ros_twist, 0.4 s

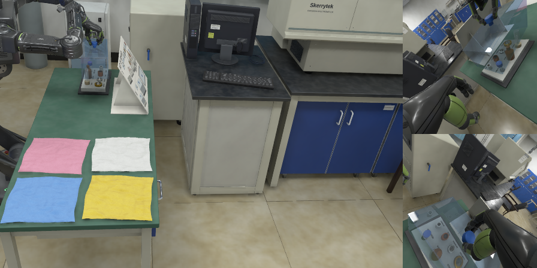R 480 -15 1048, 0 0 -100, 98 19 0, 22, tips 13 27 124, 23 63 125, 6 65 126, -10 43 56, -22 42 51. L 448 258 982, 0 0 -100, -81 59 0, 42, tips 15 -18 124, 24 -75 125, 6 -76 125, -10 -40 66, -21 -40 59. Base. Camera 217 -2219 1918, 33 77 -55, 94 -34 9

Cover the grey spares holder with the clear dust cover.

right_twist: {linear: {x: -0.001, y: 0.001, z: -0.024}, angular: {x: 0.00, y: 0.00, z: 0.00}}
right_gripper: {position: 0.007}
right_thumb: {thumb_x: 0.000, thumb_y: 0.000, thumb_z: 0.000}
right_index: {index_x: 0.000, index_y: 0.000, index_z: 0.000}
right_middle: {middle_x: 0.000, middle_y: 0.000, middle_z: 0.000}
right_ring: {ring_x: 0.000, ring_y: 0.000, ring_z: 0.000}
right_little: {little_x: 0.000, little_y: 0.000, little_z: 0.000}
left_twist: {linear: {x: 0.000, y: 0.000, z: 0.000}, angular: {x: 0.00, y: 0.00, z: 0.00}}
left_gripper: {position: 0.043}
left_thumb: {thumb_x: 0.000, thumb_y: 0.000, thumb_z: 0.000}
left_index: {index_x: 0.000, index_y: 0.000, index_z: 0.000}
left_middle: {middle_x: 0.000, middle_y: 0.000, middle_z: 0.000}
left_ring: {ring_x: 0.000, ring_y: 0.000, ring_z: 0.000}
left_little: {little_x: 0.000, little_y: 0.000, little_z: 0.000}
cmd_vel: {linear: {x: 0.000, y: 0.000}, angular: {z: 0.000}}
